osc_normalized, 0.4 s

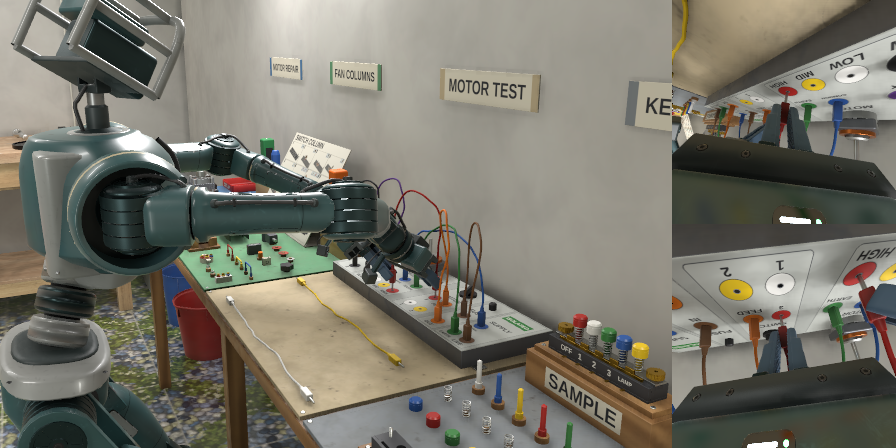R 657 -58 76, 69 13 -71, -18 98 0, 11. L 598 28 76, 46 -54 -70, 77 64 1, 11. Base. Camera -63 -1224 572, 38 89 -26, 92 -40 -1

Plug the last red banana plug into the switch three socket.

[-0.001, 0.004, -0.101, 0.000, 0.000, 0.000, 1.00, 0.002, -0.001, -0.101, 0.000, 0.000, 0.000, 1.00, 0.000, 0.000, 0.000]
